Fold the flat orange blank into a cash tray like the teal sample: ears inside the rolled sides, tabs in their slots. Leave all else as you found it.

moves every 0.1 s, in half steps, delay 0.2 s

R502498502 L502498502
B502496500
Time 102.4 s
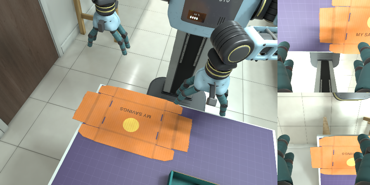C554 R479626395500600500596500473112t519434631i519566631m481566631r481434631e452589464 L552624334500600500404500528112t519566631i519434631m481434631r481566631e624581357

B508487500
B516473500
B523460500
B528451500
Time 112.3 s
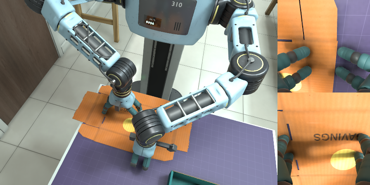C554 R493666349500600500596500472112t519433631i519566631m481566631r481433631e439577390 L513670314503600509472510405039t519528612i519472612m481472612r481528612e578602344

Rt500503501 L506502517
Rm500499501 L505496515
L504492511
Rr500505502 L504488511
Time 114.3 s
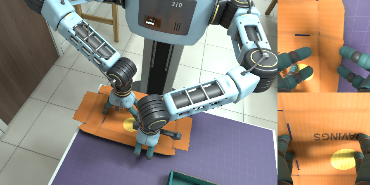C554 R493666349500600500596500473112t519434631i519566631m481566631r481434631e439577390 L515662319502600509472509404037t519530614i519476611m481476611r481530614e584597343

Rt499503500
L503500516t500498499i500498500m500498500r500496498
Rt500504501 L507492525504500497500i500497501m500497501r500497499e508490500
Ri500498502r500505503 L512486536e516482501
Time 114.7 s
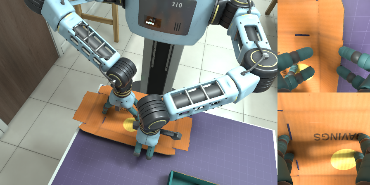C554 R493666349500600500596500472112t518434630i519566631m481566630r481434630e439577390 L515661319502600509472509404036t519529613i519477610m481477610r481530614e584597343

L514488546504498497500t500499500i500498501m500498501r500498499e520486500
Rm500497502 L515496552t500498499r500497498
Ri500497501 L516506556t500497499i500501500m500501500r500496499
Rr500505502 L518518556508502498500t500498499i500501500m500501500r500497499
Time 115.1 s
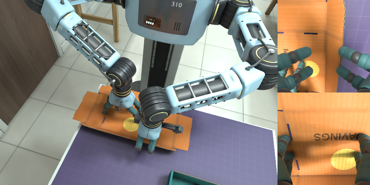C554 R493666349500600500596500472112t518434631i519567632m481566631r481434631e439577390 L516657324502600508474508404038t519528612i519474611m481474611r481528612e587594343

L517528554514502497500i500500499m500500499
L516534550517500494500i500499500m500499500r500501501
Rt500503502 L513536542521500494500
L511536532519500494500t500505503i500499501m500499501r500504503
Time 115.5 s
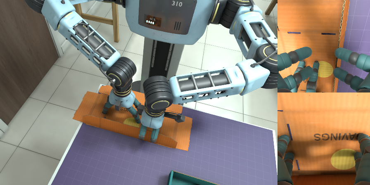C554 R493666349500600500596500472112t518434631i519567631m481566631r481434631e439577390 L519659332503599511473511404032t519523609i519475611m481475611r481523609e590594343

L507532523515500495500
Rt500503501i500497500 L505526513510500498500
Rm500497501 L504522509508500498500i500499500m500499500
L504520507r500504503
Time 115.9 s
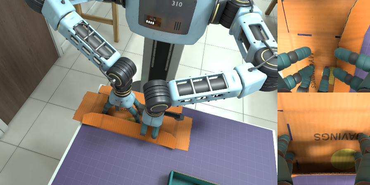C554 R493666349500600500596500472112t518434631i519566631m481566631r481434631e439577390 L520663337505598519474520406033t519523609i519474612m481474612r481523609e591597343

Ri500497501
Rm500496501
hold
L502512500
L499506496
L499490496
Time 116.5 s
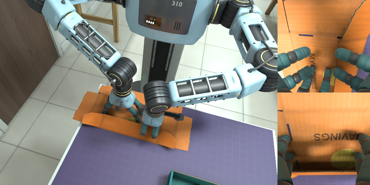C554 R493666349500600500596500472112t518434631i519566630m481566631r481434631e439577390 L520663338505598520474521406034t519523609i519473612m481473612r481523609e591598343

L502470498502500500500r500505503
Ri500496502 L506450517492500502500
Rm500496502 L514436548480500504500
R499508496 L523448581467500509500
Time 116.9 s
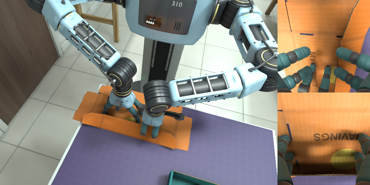C554 R493666349500600500596500472112t518434631i519566630m481566631r481434631e439577390 L520660338506598521474521406037t519526611i519473612m481473612r481525611e591597343

R501494487500500500500 L529484602458500513500i500499500m500499500
R507486466 L530526598460500512500t500501500
R512484440500498500500r500505501 L524560577469500510500
R516488429t500499500i500500501m500499500r500501500 L516568550481500506500
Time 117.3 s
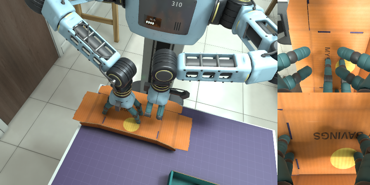C554 R493666348500600500596500472112t519435632i519565632m481565632r481435632e439577390 L523654349501600501473502404038t519527612i519473612m481473612r481527612e598591344

R513494436t500498499i500502499m500502499r500497499 L508562529e491516498
R508498449t500498499i500503499m500503499r500496499e528514480 L503544514
R502500461m500503499r500496499e523508485
R495500464
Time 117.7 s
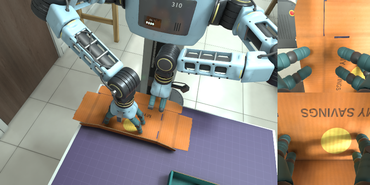C554 R495664337500600501596500473112t518435632i519564632m481564632r481437632e444580386 L526664357497599490473489404039t519527612i519472612m481472612r481527612e599592344

R491500465
R491500467
R493500475
R489500498
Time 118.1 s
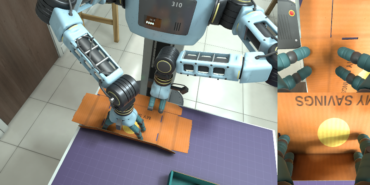C554 R494664330500600501596500473112t518434631i519566631m481566631r481434631e448582384 L526666357497599490473490404039t519527612i519472612m481472612r481527612e599592344

R483500534
R480500559
R479500566
R486504552
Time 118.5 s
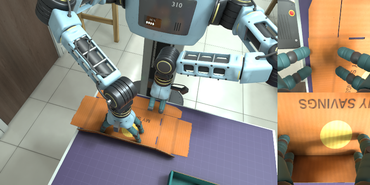C554 R493664331500600500596500473112t518434631i519566631m481566631r481434631e447582384 L526666357497599490473490404039t519527612i519472612m481472612r481527612e599592344

R492508530e488496509
R497514513e500500500
R499518504
R500518502
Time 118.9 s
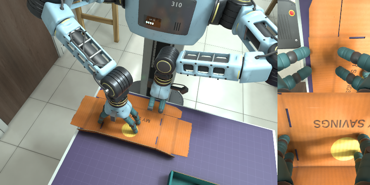C554 R490665339500600500596500473112t518434631i519566631m481566631r481434631e441580388 L526666357497599490473490404039t519527612i519472612m481472612r481527612e599592344

R500516502
R500516502
Rr500501500
hold
